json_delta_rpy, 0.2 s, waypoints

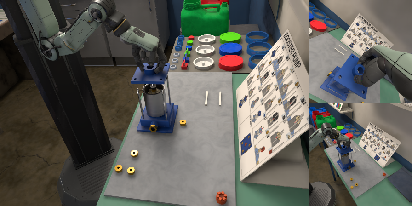R 419 283 1069, 0 0 -100, 64 77 0, 37, tips 20 28 149, 31 83 150, 7 84 150, -13 51 67. Base. Camera 1186 -53 1548, -73 31 -61, 48 87 -13

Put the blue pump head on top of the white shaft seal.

{"arm": {"position": {"x": 0.0, "y": 0.1, "z": -10.1}, "rotation": {"roll": 0.0, "pitch": 0.0, "yaw": 0.5}, "grip": 0.19, "thumb": {"thumb_x": 3.9, "thumb_y": 37.0, "thumb_z": -12.4}, "index": {"index_x": -2.7, "index_y": -18.9, "index_z": -5.1}, "middle": {"middle_x": 0.5, "middle_y": -17.4, "middle_z": -6.3}, "ring": {"ring_x": 0.0, "ring_y": 0.0, "ring_z": -0.1}}, "base": {"forward": 0.1, "left": 0.0, "turn_left": 0.0}}
